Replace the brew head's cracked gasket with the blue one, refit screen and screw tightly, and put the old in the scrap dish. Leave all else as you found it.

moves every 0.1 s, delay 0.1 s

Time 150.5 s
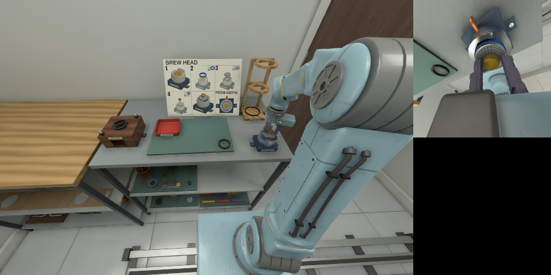C547 R567608359500600500597500476032e549521288

R501500493501450500500
R502500494500451499500
R504500494500451499500
R504500495500452500500
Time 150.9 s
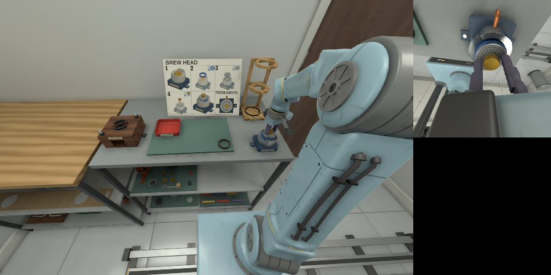C547 R567608356500600500588500548032e550520285

R505500496501451500500
R506500497501451500500
R506499498500451500500
R506500500500451500500
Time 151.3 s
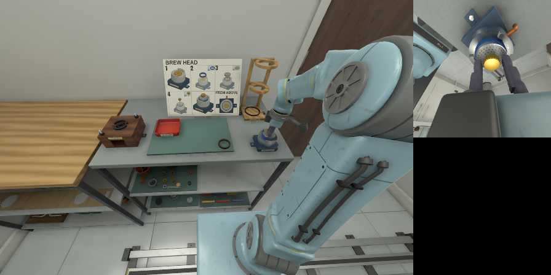C547 R570608354500600500533500594032e551520284

R506500501500454500500
R505500502500459500500
R503500502500471500500
R501500501500487500500
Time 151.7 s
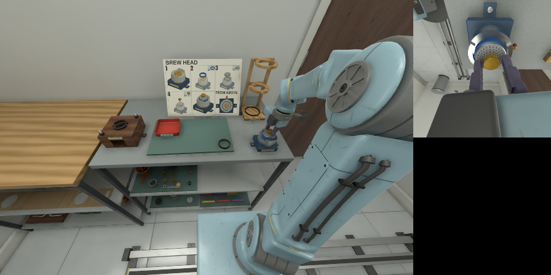C547 R572608354500600500467500594032e552520284

hold
hold
R499500500500516501468
R497500500500532501500
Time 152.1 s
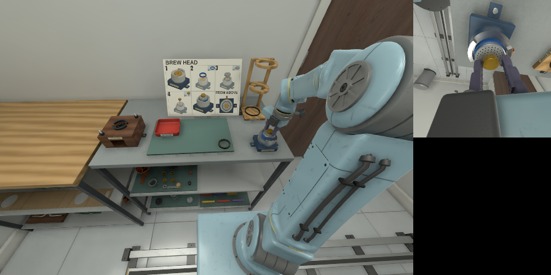C547 R572608355500600500456500590032e553520284

R495500501500541500500
R495500500500546500500
R495500501500548500500
R495500502499548500500
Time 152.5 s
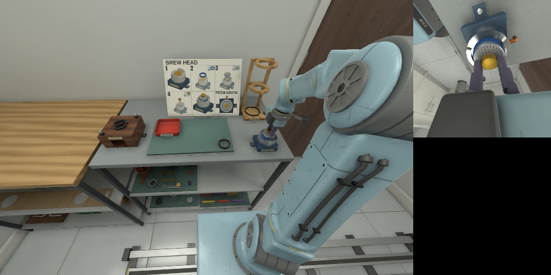C547 R571608355500600500511500599024e552520284

R495500502499548500500
R496500503499548500500
R497500504499549500500
R498501505499550501500
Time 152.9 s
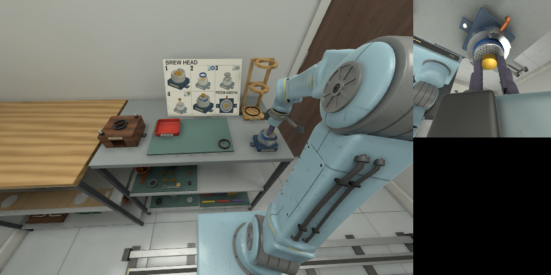C547 R569608356500600501574499568024e551520285

R498501505499550501500
R500501506499549501500
R501501506500550501500
R502501506500551500500
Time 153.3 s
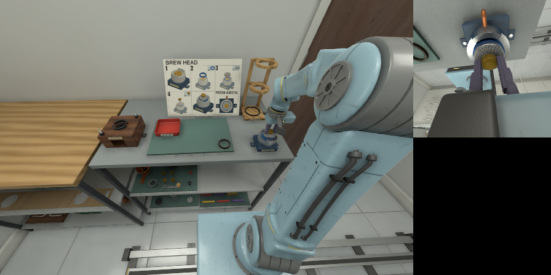C547 R568608357501600500600499509024e550521287

R503501505500551500500
R504501505500552501500
R505501504500553501500
R506501503500553501500
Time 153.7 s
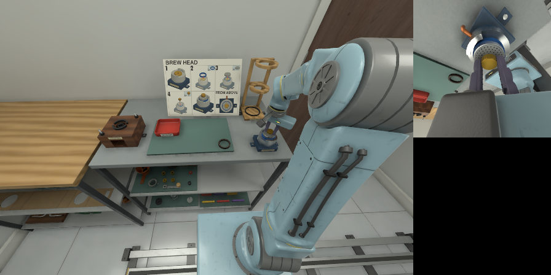C547 R568608360501600500572500430024e549521289

R507501502500552500500
R507501501500552500500
R507501500500550500500
R506501499500545501500
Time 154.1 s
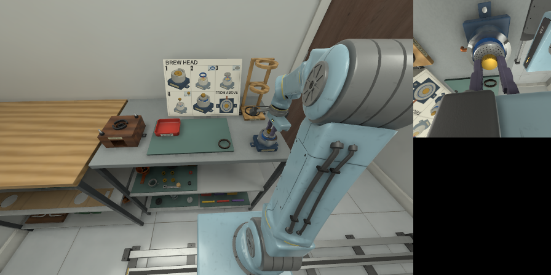C547 R571608361500600500504500400024e548522291

R504501499500531501500
R502501499500515500500
hold
hold
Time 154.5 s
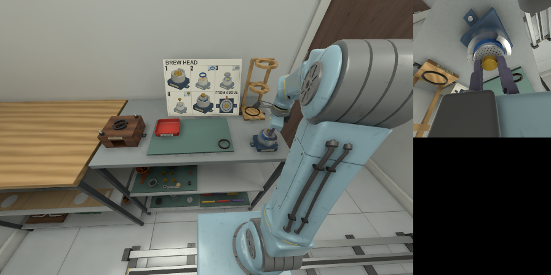C547 R572608360500600500460500408024e547522291

R500501501500501500510
R500501501500501500506
R500503501
R500505500
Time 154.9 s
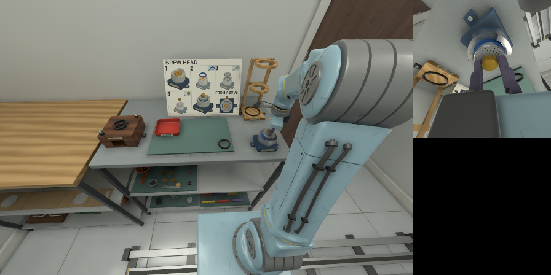C547 R572608361500600500459500409030e547522292

R500504500
R500503500
hold
hold
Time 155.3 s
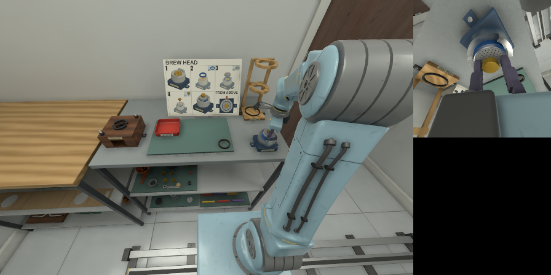C547 R572610361500600500459500409030e547522292

R500502500500500500490
R500502499500503500490
R501502498500518500490
R503502497499536500474
R503502496499546500500
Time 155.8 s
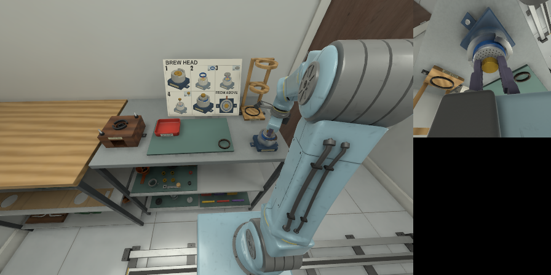C547 R573610360500600500443500418024e547522292

R503502496500550501500
R502502496500551501500
R502502496500548501500
R501502496500544501500
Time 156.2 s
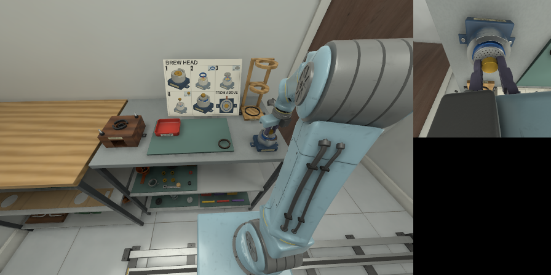C547 R574610358500600500403500476024e545522292

R501502496500538501500
R500502498500524501500
hold
hold
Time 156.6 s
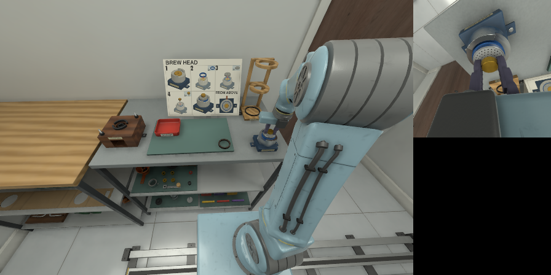C547 R574610357500600500402500518024e544522291

hold
R500500500500500500500
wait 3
R500500500500500500510
R501501500500500500508
R501502499
R501502499499501500500
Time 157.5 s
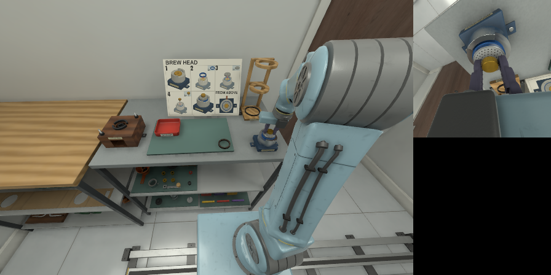C547 R574610357500600501402500520031e544522291

R501501499
R501497500500500500500
R501492500500497500500
R501485500500492500500
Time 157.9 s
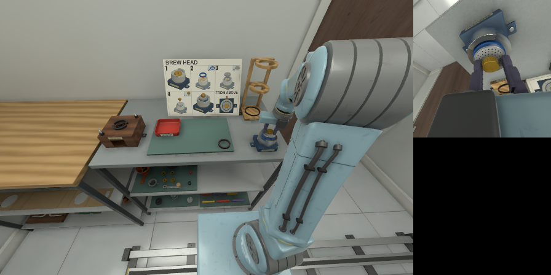C547 R574609357500600500402500520032e544522291

R499480502500486500500
R494477503500479500500
R485481504500474500500
R475491504500470500500
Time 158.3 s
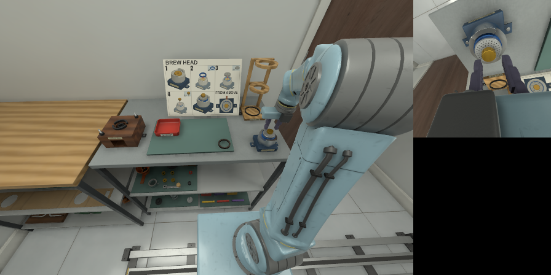C547 R573601358500600500400500500032e545521287

R467501505500469500500
R464506504500470500500
R462508504500469500500
R462509504500470500500
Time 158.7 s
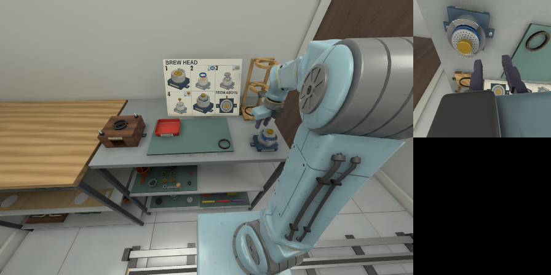C547 R560600360500600500410500456032e543520285

R460509505500469500500
R461508505500469500500
R461508505500469500500
R461508504500470501500
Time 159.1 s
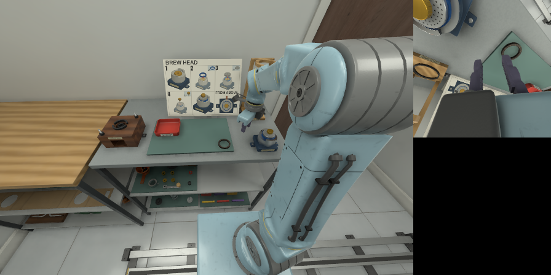C547 R546603361500600500435500424032e540521287

R463511504500471501500
R465517504500472500500
R471521503501477500500
R482521502500486500500
